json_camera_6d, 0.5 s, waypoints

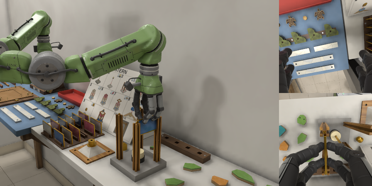R 25 81 931, -3 95 32, -64 -27 72, 0, tips 18 -8 146, 18 8 146, -18 8 147, -18 -8 146. L -467 -106 1431, -1 95 30, 47 27 -84, 126, tips 18 74 147, 18 -74 147, -18 -74 147, -18 74 147. Base. Camera 561, 1 -95 -30
{"right": {"position": [0.025, 0.081, 0.931], "rotation": [-0.767, 0.189, -0.613, -0.641, -0.265, 0.720], "gripper": 0.000, "thumb": [0.018, -0.008, 0.146], "index": [0.018, 0.008, 0.146], "middle": [-0.018, 0.008, 0.147], "ring": [-0.018, -0.008, 0.146]}, "left": {"position": [-0.467, -0.106, 1.431], "rotation": [0.882, -0.133, 0.451, 0.470, 0.272, -0.839], "gripper": 0.126, "thumb": [0.018, 0.074, 0.147], "index": [0.018, -0.074, 0.147], "middle": [-0.018, -0.074, 0.147], "ring": [-0.018, 0.074, 0.147]}, "base": [0.000, 0.000, 0.000]}

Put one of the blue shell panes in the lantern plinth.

{"right": {"position": [0.025, 0.173, 0.959], "rotation": [-0.772, 0.192, -0.606, -0.621, -0.434, 0.653], "gripper": 0.000, "thumb": [0.018, 0.001, 0.142], "index": [0.018, -0.004, 0.140], "middle": [-0.018, -0.005, 0.141], "ring": [-0.018, 0.004, 0.140]}, "left": {"position": [-0.467, -0.106, 1.430], "rotation": [0.882, -0.133, 0.452, 0.470, 0.272, -0.839], "gripper": 0.126, "thumb": [0.018, 0.074, 0.147], "index": [0.018, -0.074, 0.147], "middle": [-0.018, -0.074, 0.147], "ring": [-0.018, 0.074, 0.147]}, "base": [0.000, 0.000, 0.000]}
